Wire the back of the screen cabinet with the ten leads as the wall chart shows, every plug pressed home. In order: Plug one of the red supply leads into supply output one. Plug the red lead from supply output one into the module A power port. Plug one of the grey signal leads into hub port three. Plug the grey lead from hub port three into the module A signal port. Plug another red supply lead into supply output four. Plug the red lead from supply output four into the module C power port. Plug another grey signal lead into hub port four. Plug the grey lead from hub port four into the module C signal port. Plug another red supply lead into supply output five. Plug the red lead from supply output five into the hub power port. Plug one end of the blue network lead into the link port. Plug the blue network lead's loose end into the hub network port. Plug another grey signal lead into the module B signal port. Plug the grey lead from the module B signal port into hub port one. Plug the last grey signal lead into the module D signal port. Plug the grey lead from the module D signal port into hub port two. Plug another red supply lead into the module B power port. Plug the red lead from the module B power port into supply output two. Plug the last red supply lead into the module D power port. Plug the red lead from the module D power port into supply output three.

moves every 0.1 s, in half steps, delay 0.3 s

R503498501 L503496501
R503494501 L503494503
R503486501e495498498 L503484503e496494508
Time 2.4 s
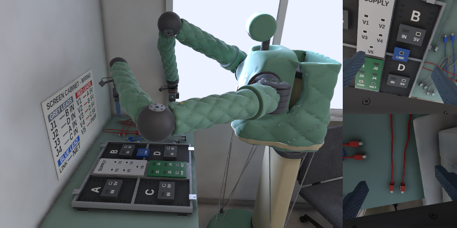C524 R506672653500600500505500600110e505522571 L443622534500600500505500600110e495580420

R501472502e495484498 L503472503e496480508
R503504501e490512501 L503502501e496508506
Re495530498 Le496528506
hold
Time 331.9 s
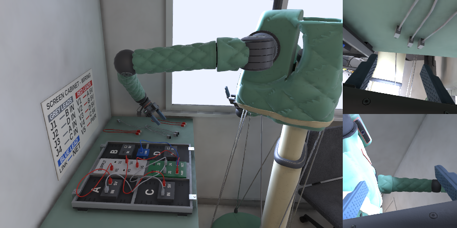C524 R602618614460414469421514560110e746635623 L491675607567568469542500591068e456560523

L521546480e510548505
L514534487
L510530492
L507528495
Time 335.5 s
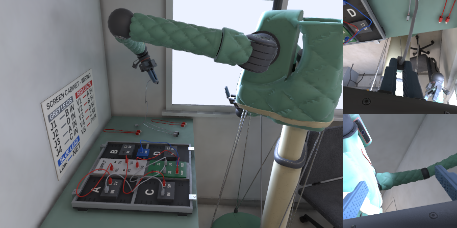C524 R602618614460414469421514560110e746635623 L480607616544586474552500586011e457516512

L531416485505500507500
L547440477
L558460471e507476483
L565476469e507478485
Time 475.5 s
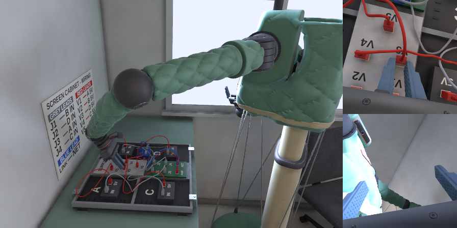C524 R601617613460414468421514560110e746635623 L446682499552585497494500400016e477556423

L499512503499500485500
L497512503500500494500
L498512501
L501512497501500502500e504518499
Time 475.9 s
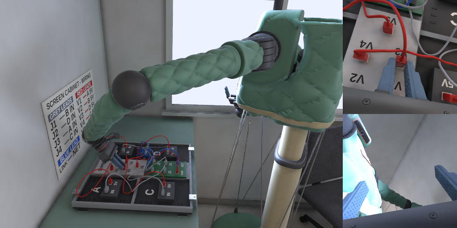C524 R601618613460414468421514560110e746635623 L446682499562578496494500400016e475558427

L505510496e505520496
L506506498e505514496
L507508502
hold
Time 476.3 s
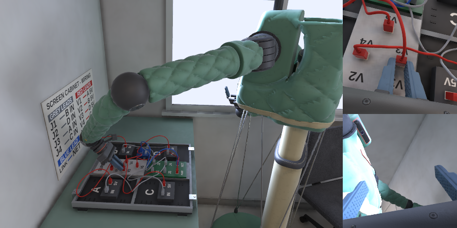C524 R601618613460414469421514560110e746636623 L445684499565576496494500400016e474561429

L505506502
L506504500
L506500500
hold
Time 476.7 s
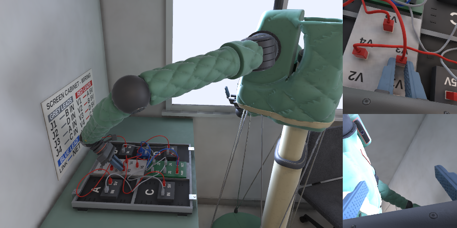C524 R601618613460414468421514560110e746635623 L445684499565576496494500400016e474562429

hold
hold
L506500500500500500510
hold
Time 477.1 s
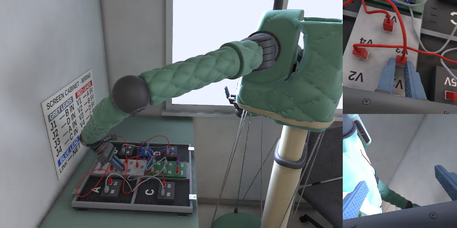C524 R601618613460414468422514560110e746635623 L445684499565576496494500400016e475562428

hold
hold
L503496501
hold
hold
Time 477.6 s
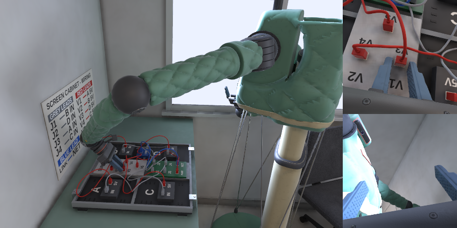C524 R601618613460414468421514560110e746635623 L446685499565576496494500400026e475562428

L490478501
L477458502
L470442504
L471432502e497474499
L473412497e501464491
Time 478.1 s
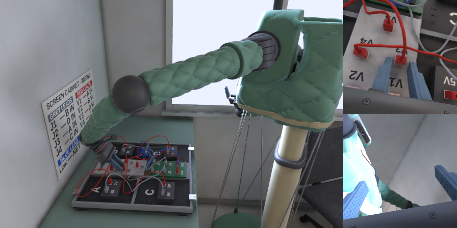C524 R601617613460414468421514560110e746635623 L444682499565576496494500400026e475562428

L479392488499496503540e514458472
L500388464499476509540
L523400437500456517540
L538410415498446520540
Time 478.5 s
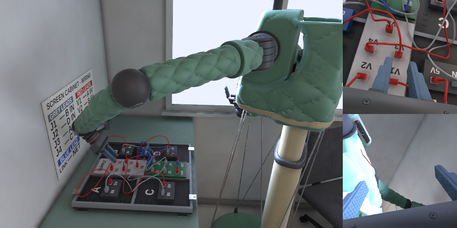C524 R601618613460414469421514560110e746635623 L439670499565576496494500400026e475556426

L544418413496446520540
L544422408492442520526
L543420411492442520500
L543422411489444518500
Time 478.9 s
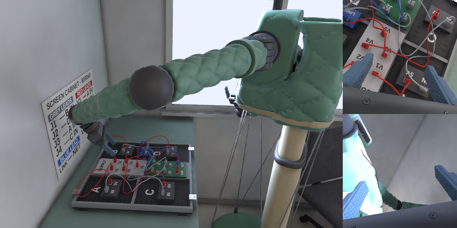C524 R602617613460414468421514560110e746635623 L442648485554583513523500403095e492548404

L542420407487444517500e654514419
L543420405486444515500
L542420403486444513500
L544422402483444512500
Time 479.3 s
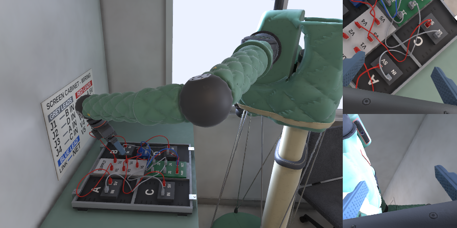C524 R601617613460414468421514560110e746635624 L449634469535590525556500417110e524547380

L542424407482446510500e624512467
Re499504498 L536434420486454507500e598512478
L529448437487464505500e576508486
L515468465492480503500e539500495
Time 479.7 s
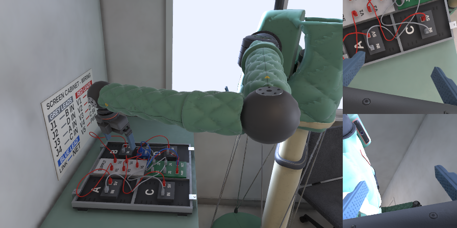C524 R601617613460414468421514560110e745635624 L459616446513596524587501450110e554550368

L507492489496494499500
hold
hold
hold
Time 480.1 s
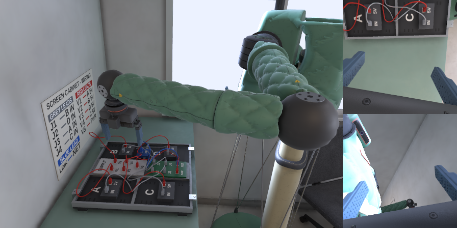C524 R602617613460414468421514560110e745636624 L464608435505598519595501470110e571552365

hold
hold
L503496501
hold
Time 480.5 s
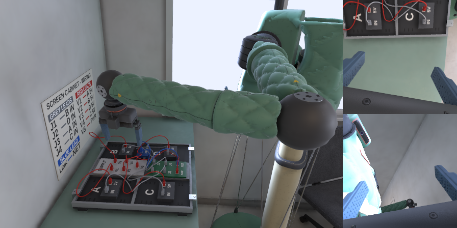C524 R601617613460414468421514560110e745636624 L463608435506598519595500470110e571552365

hold
hold
hold
hold
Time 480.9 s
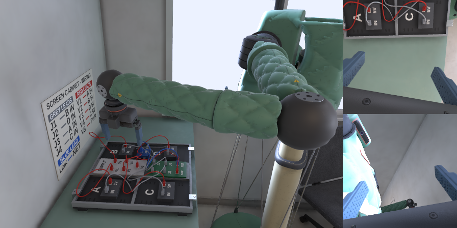C524 R602617613460414468421514560110e745636624 L463608435506598519595500470110e570552365

hold
hold
hold
hold
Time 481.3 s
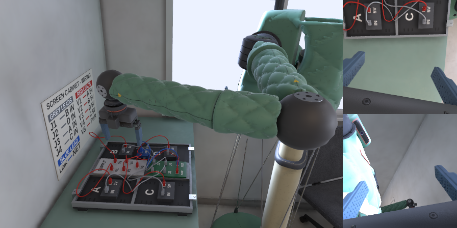C524 R601617613460414468421514560110e745636624 L463608435506598519595500470110e570552365

hold
hold
hold
hold
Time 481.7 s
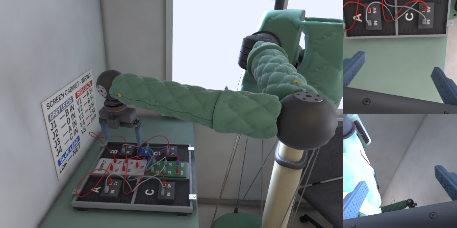C524 R601617613460414468421514560110e745636624 L463608435506598519595500470110e570552365

done
